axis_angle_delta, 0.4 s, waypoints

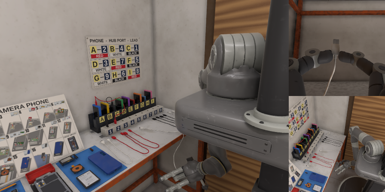R 361 -167 575, 79 0 -61, 4 100 5, 9, tips 0 -20 157, 30 126 156, 0 13 159, -30 124 158. Base. Camera -108 535 1267, 68 -68 -27, -72 -70 -4

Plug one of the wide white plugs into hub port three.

position: 0.0 -0.9 -0.1; gripper: 0.0; thumb: 0.0 0.2 -0.1; index: 0.0 0.0 0.0; middle: 0.0 -0.4 -0.2; ring: 0.0 0.2 -0.1
base: 0.0 0.0 0.0
